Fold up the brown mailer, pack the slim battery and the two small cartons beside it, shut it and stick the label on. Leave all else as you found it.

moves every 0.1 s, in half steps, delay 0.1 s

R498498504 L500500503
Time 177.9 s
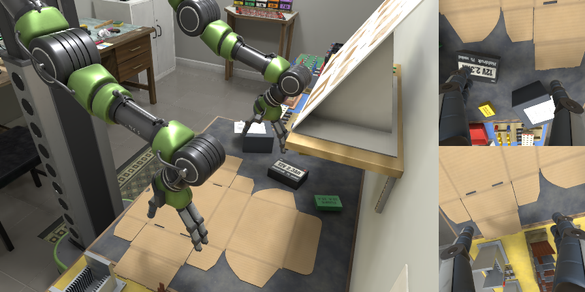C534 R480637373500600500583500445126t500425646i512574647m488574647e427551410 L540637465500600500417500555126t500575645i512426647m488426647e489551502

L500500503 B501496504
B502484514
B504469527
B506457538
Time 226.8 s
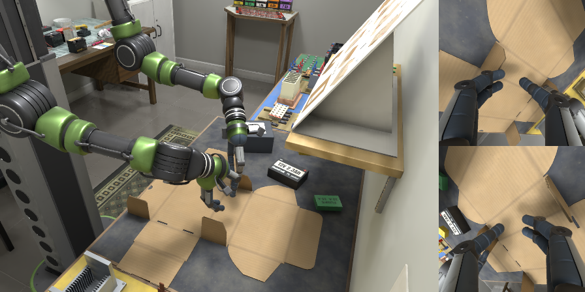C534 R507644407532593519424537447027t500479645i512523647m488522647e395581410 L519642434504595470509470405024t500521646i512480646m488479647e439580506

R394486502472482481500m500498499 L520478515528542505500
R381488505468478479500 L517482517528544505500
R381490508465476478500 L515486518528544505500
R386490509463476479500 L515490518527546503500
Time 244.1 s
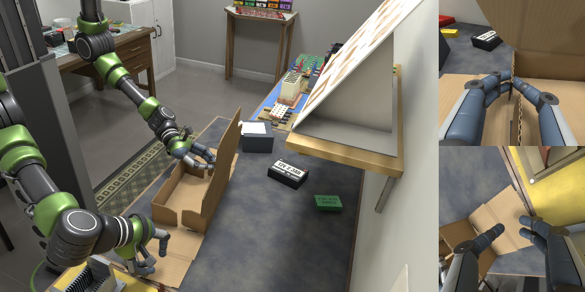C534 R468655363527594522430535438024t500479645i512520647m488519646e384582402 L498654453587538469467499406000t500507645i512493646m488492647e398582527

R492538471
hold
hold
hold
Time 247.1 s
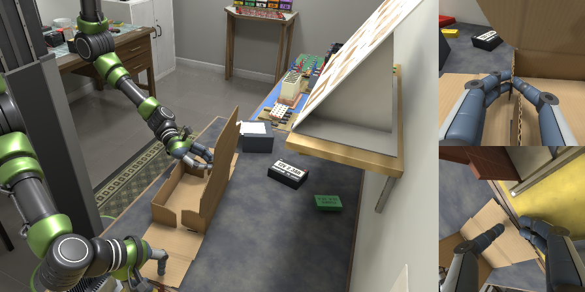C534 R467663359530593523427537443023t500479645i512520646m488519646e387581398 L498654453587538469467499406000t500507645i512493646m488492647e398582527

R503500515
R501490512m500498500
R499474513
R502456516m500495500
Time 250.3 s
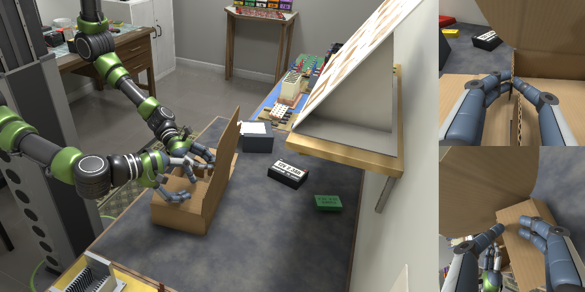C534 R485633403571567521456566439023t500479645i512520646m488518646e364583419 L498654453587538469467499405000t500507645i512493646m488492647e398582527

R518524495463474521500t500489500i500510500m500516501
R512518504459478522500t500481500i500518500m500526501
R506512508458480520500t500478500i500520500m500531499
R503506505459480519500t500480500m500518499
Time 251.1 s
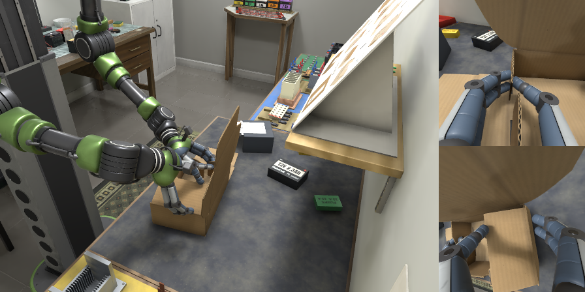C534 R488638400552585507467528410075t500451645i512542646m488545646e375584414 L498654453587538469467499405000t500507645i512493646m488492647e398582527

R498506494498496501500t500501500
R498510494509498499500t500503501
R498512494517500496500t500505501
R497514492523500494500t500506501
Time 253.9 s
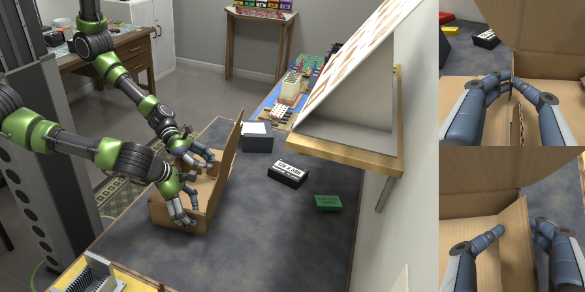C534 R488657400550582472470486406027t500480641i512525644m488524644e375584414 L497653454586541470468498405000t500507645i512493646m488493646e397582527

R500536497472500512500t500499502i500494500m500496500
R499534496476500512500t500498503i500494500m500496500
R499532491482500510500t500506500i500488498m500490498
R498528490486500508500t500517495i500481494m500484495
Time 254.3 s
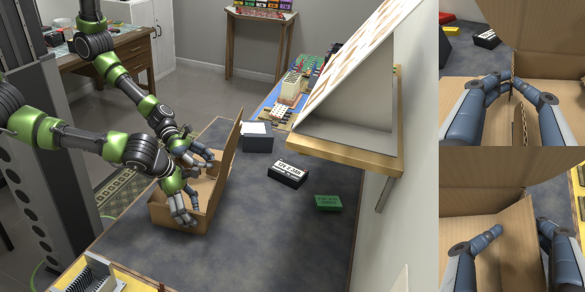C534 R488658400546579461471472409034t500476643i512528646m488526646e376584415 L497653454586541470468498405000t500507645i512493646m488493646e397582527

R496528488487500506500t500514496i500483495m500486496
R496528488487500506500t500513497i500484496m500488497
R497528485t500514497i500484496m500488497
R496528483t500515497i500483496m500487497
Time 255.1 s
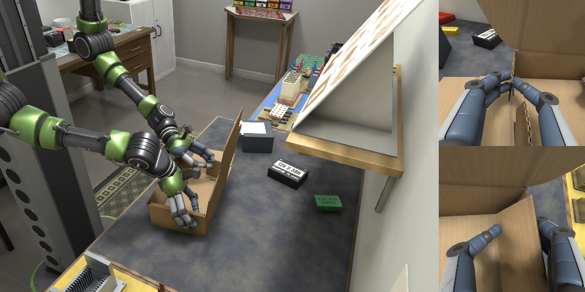C534 R488658399545578457471467410034t500474642i512527646m488523646e377584415 L497653454586541469467498405000t500507645i512493646m488492646e397582527

Rt500519494i500481494m500485495
hold
hold
R495520493502498503500 L503500498502496499500
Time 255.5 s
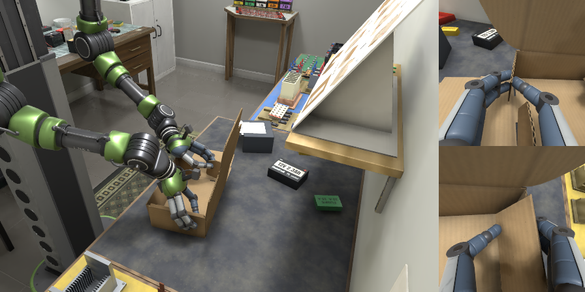C534 R488658398545578457471466410033t500474642i512526646m488522645e377584415 L497653454586541469467498406000t500506645i512493646m488492647e397582527

R498514497513498501500t500516497i500486496m500489497 L501498494502490499500
R498508501522496497500t500505501i500496499m500499500 L500494493503486500500
R501502504527494496500t500494503i500506501m500509502 L498494494503486500500t500482490i500513494m500514493
R504498509530494494500t500491502i500509501m500512501 L498496497t500494497i500505498m500505498
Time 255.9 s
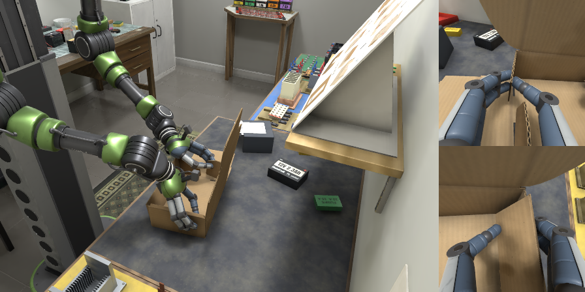C534 R488658397546580462472473408033t500474643i512525646m488522645e376584414 L497653453587540473471499404000t500506645i512493646m488492647e398582529

R505492511529494492500t500489502i500509501m500512501 L497498502t500501500i500499500m500499500
R507490510521496492500t500491501i500505500m500506500 L491500509t500502500i500498500m500498500
Rt500494501m500502500 L485500513500498500500t500503500i500497500m500497500
L476500514t500503500i500496500m500496500
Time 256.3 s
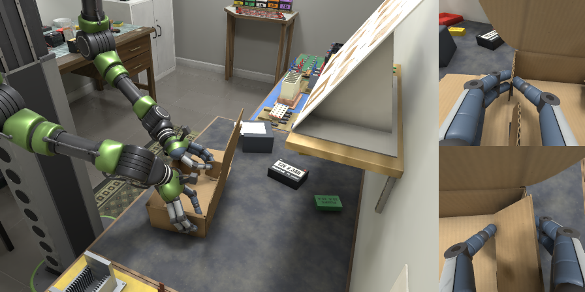C534 R488657399550583477474489404053t500464646i512534647m488534647e376584414 L496652452588541477475500403001t500509646i512491646m488490647e398582530

L476500514t500506500i500495500m500495500
Rt500501500 L482500513i500497500m500497500
Rt500504499i500496500m500496500 Li500498500
Rt500506499
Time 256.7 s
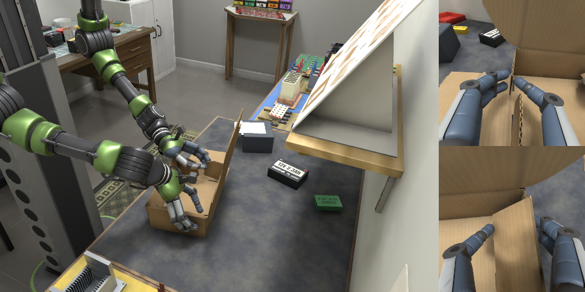C534 R488657399551583479475491404056t500461646i512534646m488534647e376584414 L492652453588541478476500403011t500514645i512487646m488486647e396581533

Rt500506499i500495500m500496500
Rt500507499i500494499m500495499
Rt500507499i500493499m500494499
Rt500507499m500494499
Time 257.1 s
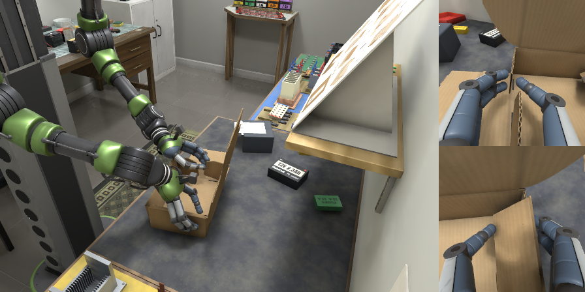C534 R488657399551583479475491404049t500466645i512532647m488531646e376584414 L491652453588541478476500403013t500515645i512486646m488486647e396581534

Rt500505500m500496500
R499502506t500502500i500497500m500498500
Rt500501500i500498500
R498502504m500499500
R498502504t500500499i500498500
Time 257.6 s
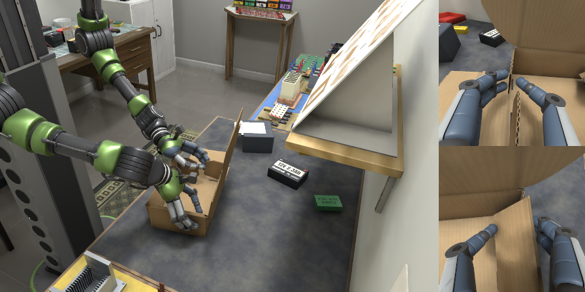C534 R488657399551583479475491404047t500467645i512531647m488530647e376584414 L491652453588541478476500403013t500515645i512486646m488486647e396581534

Rt500499500m500499500
Ri500499500
hold
Rm500499500 L505502504499500498500
L505508504498498494500
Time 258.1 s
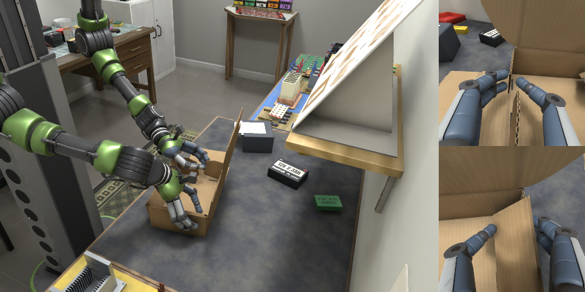C534 R488657399551583479475491404048t500466645i512531647m488530647e376584414 L491652453588541478476500403013t500515645i512486646m488486647e396581534

L504518502497498492500
L503524505498498490500
L506522508498498490500
Rm500500499 L515520511
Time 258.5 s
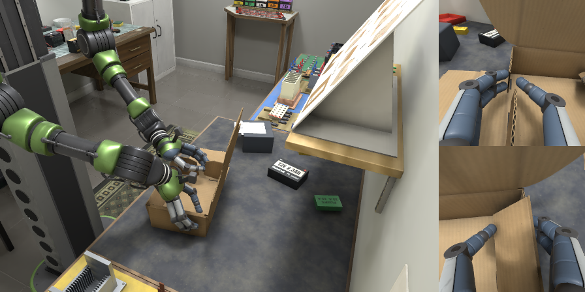C534 R488657399551583479475491404048t500466645i512531647m488531647e376584414 L491654452589539478476499403013t500515645i512486646m488486647e398581533

L525514512
L530516511
Rm500499500 L531516510
L529514509
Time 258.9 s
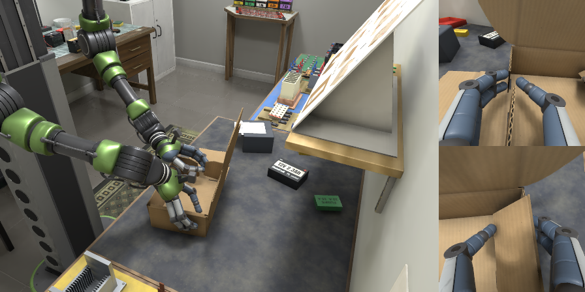C534 R488657399551583479475491404049t500465645i512532647m488531646e376584414 L491654452591536478476501403013t500515645i512486646m488486647e399581532

L524512510t500495500i500504500m500505500
hold
Lt500495500i500504500m500506500
Lt500495500i500505500m500506500
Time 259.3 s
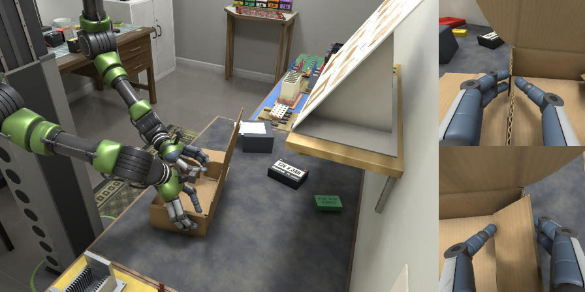C534 R488657399551583479475491404049t500465645i512532647m488531646e376584414 L493654451591536478476501403007t500512646i512488646m488489647e400582531

Lt500495500m500506500
Lt500497500i500505500m500501499
Lt500495498i500503499m500505498
Lt500487493i500509495m500512494
Lt500479487i500516491m500518491
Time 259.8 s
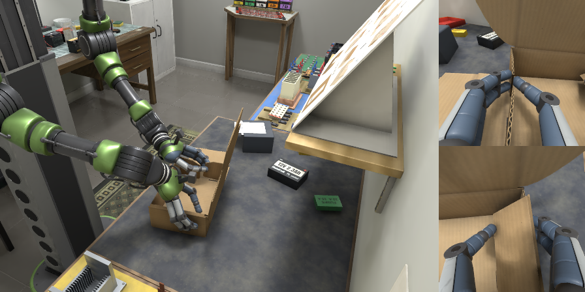C534 R488657399551583479475491404049t500465645i512532647m488531646e376584414 L493654451591536477476500403000t500509646i512492647m488492647e400582531

Lt500477486i500518491m500520490
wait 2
L516514513499496498500
L514516512498496501500
L511518512499496506500
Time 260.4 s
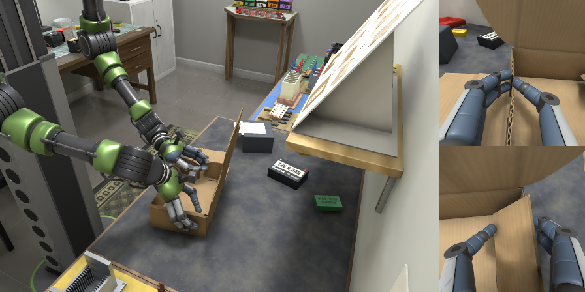C534 R488657399551583479475491404049t500465645i512532647m488531646e376584414 L493654451590537478476501403000t500507645i512492646m488493647e400582531

L508520511500498507500
L509520513500498507500
L509518513
hold
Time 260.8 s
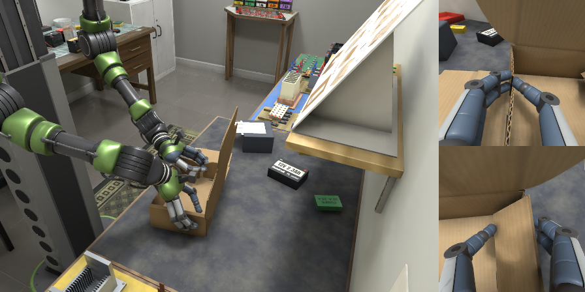C534 R488657400551583479475491404049t500465645i512532647m488531647e376584414 L492655451589540478476500403000t500507645i512493646m488493647e399582531

hold
hold
R501510502494498502500t500502500i500497499m500498500
R501516504488496504500t500506499i500494499m500495499
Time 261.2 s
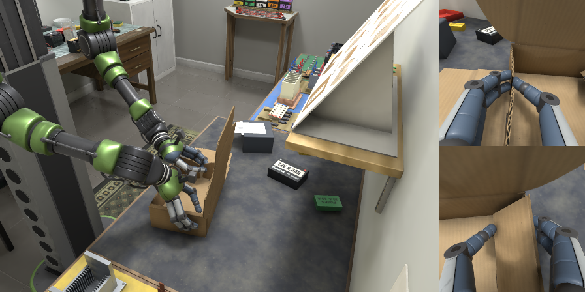C534 R488657399551583479475491404049t500466645i512531647m488531647e376584414 L492656451588541478476499403000t500507645i512493646m488493647e399582531

R500522503482496505500t500514497i500488497m500489498
R500524500477496506500t500522494i500482496m500483496
R499524498474498508500t500521493i500479494m500481495
R498522501474500508500t500514496i500478494m500481495
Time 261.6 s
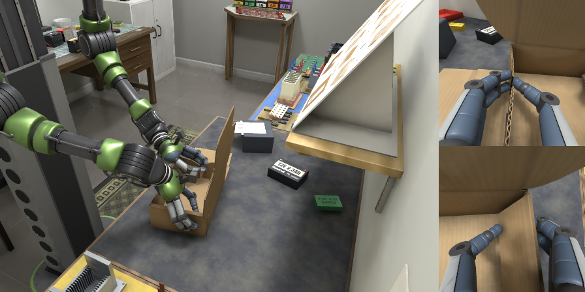C534 R488659399550582471477481405029t500480642i512527645m488525645e376584414 L492656451588541478476499403000t500507645i512493646m488493647e399582531

R500520503477500509500t500501501i500486498m500489498
R498518504483500507500i500484497m500489498
R498516504489500505500t500507497i500484496m500487497
R498516501491500504500t500510495i500483495
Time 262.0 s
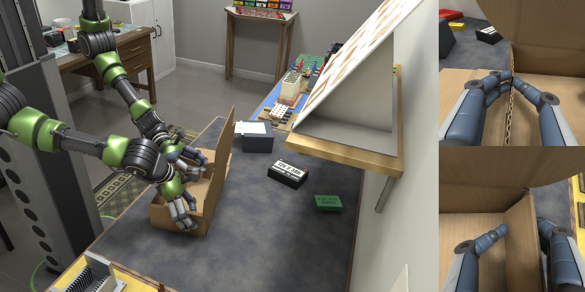C534 R488660397548578460478467408018t500486641i512523645m488519644e377584414 L492656451588541477476499403000t500507645i512493646m488493647e399582531

R498514501493500505500t500512495i500480495m500484496
R498514501493500505500t500509497i500480495m500484496
R497512502i500479494m500484495
R497512502t500506498i500480494m500485495
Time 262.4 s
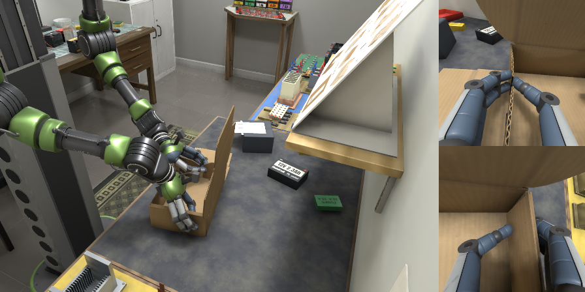C534 R488660396547577457478463410007t500493639i512519645m488515644e378584414 L492656451588541477476499403000t500507645i512493646m488493647e399582531

R498512501t500507498i500480494
R497512500m500486496
R497512500t500508497i500481494
R497512500t500509496m500487496
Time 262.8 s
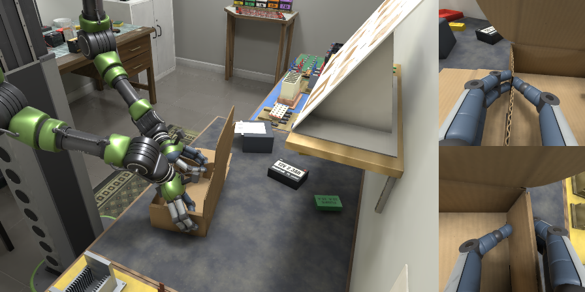C534 R487660396547577456478463410004t500493640i512516645m488512644e378584414 L492656451588541478476499403000t500507645i512493646m488493647e399582531

R497512500t500510495
Rt500511495i500482493m500487495
hold
Ri500482494
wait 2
R497514500515498497500t500507497i500485495m500491497
R498514497529498492500t500504499i500488496m500493498
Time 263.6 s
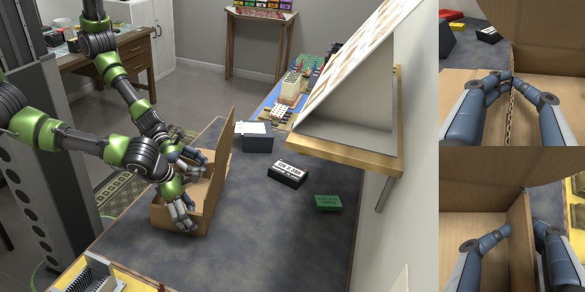C534 R487660396547577457478463410004t500492641i512515645m488511644e377584414 L492656451588541478476500403000t500507645i512493646m488493647e399582531

R497514495539498490500t500502500i500489497m500495499
R498514494542498487500t500501500i500491497m500496499
R498514494544498486500t500501500i500493498m500497499
R499514496543498484500t500500501i500495499m500497500
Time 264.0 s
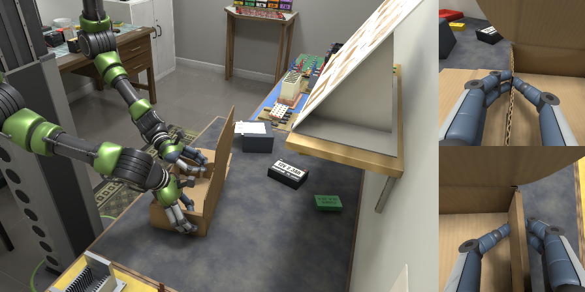C534 R487660395552581473477483404005t500490641i512513645m488511645e376584414 L492656451588541478476500403000t500507645i512493646m488493647e399582531

R499514496529498479500t500501500i500496499m500498500
R499516498513498474500t500502500m500497500
R500516500502500472500
R500518500497500475500i500497500
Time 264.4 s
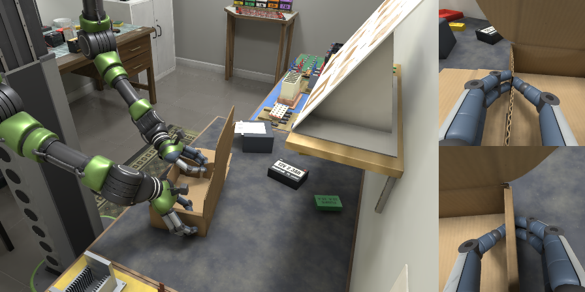C534 R487661395562577486478500402006t500489642i512512645m488512645e375584414 L492656451588541478476499403000t500507645i512493646m488493647e399582531

R500518500
hold
Rm500496499
Rt500504499
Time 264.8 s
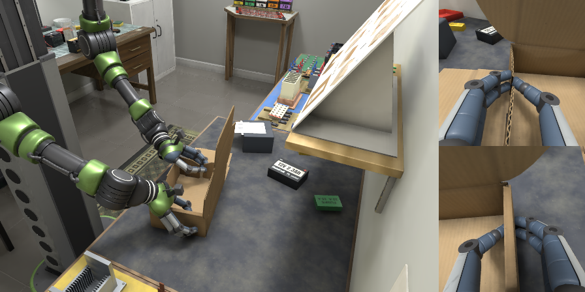C534 R487661395567572485478500402006t500489643i512512645m488511645e373584414 L492656451588541478476499403000t500507645i512493646m488493647e399582531

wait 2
R500520500497502492500
R500526500495504489500
R499530498495504486500t500502500i500495499m500496499
R499534498494502485500
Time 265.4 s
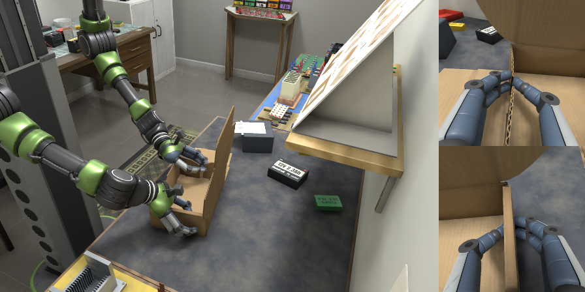C534 R487661395568572484477500403005t500489643i512511645m488511645e373584414 L492656451588541478476499403000t500507645i512493646m488493647e399582531

hold
hold
hold
Rt500505498m500497499
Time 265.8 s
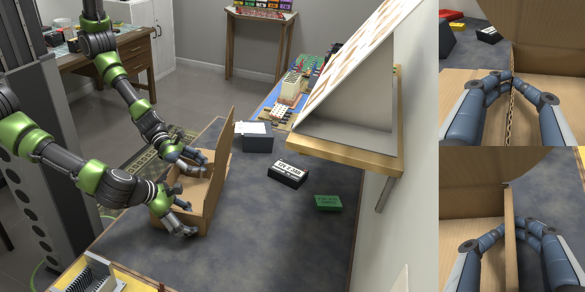C534 R487661394570569481479495402006t500487644i512510646m488509645e373584414 L492656451588541478476500403000t500507645i512493646m488493647e400582531

hold
hold
R495528503510506498500t500511495i500491496m500492497
R497516502512506506500t500519491i500485493m500487494
R498510501515506514500t500520490i500484493m500486494
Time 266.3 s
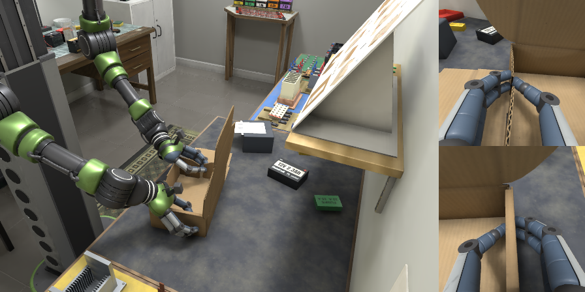C534 R487661394570569481479494402005t500487644i512510646m488509645e373584414 L492656451588541478476500403000t500507645i512493646m488493647e400582531

R500508500511504519500
R500510500505500518500i500486494m500485494
R498514501m500485493
R498516501
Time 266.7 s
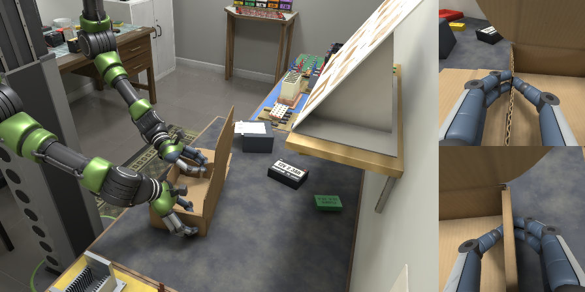C534 R487661394562577484476499403004t500488643i512509645m488509645e375584414 L492656451588541478476500403000t500507645i512493646m488493647e399582531

hold
hold
hold
L513502515t500489494i500509496m500510495
R498518501 L514492517t500499500i500501500m500501500
